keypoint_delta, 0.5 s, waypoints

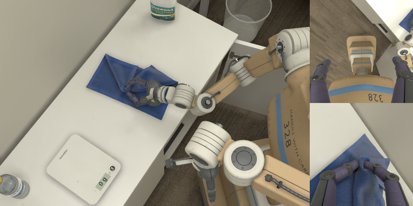R -132 1229 538, -83 45 31, -5 -62 78, 9, tips 0 -13 144, 0 12 145. L 96 885 176, 7 100 1, -20 0 98, 126, tips 0 75 146, 0 -74 147. Camera 1996, -3 93 37, 100 3 0

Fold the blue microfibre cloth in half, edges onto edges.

R500499500501523473498478528t500483502i500519502 L500500500
